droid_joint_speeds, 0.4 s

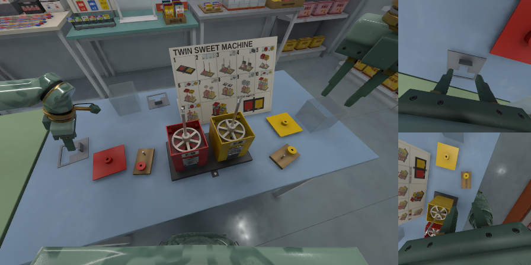R joints 148 61 -114 117 -103 118 58, 414 -289 304, 0 0 -100, -71 -71 0, 34. L joints 115 62 -127 99 -130 102 -60, 456 456 61, -16 34 -93, -91 -41 1, 52. Torso joints 254. Base. Head 0 54. Camera 175 0 498, 59 0 -81, 0 -100 0

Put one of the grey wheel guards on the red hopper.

[0.00, 0.00, 0.00, 0.00, 0.00, 0.00, 0.00, 0.69, -0.24, -0.07, 0.05, -0.10, 0.00, -0.22, 0.16, 0.52, 0.000, 0.000, 0.000, 0.000, 0.00, 0.00]
